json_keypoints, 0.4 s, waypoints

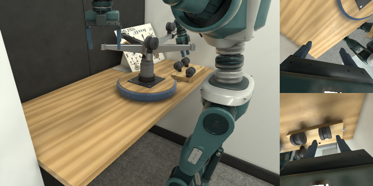R 317 -524 114, -32 2 -95, -8 -100 0, 62. L 391 219 317, 0 0 -100, -87 -50 0, 93. Base. Camera -108 818 507, 45 -77 -45, -86 -50 1
{"right": {"points": [354.5, -526.9, 227.9, 320.1, -482.8, 114.0, 313.2, -565.0, 114.2]}, "left": {"points": [390.8, 219.6, 436.7, 341.7, 191.4, 316.7, 440.1, 247.5, 316.7]}, "base": [0.0, 0.0, 0.000]}

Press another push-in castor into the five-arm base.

{"right": {"points": [335.0, -523.6, 164.7, 300.5, -479.6, 50.9, 293.6, -561.7, 51.0]}, "base": [0.0, -0.1, 0.000]}
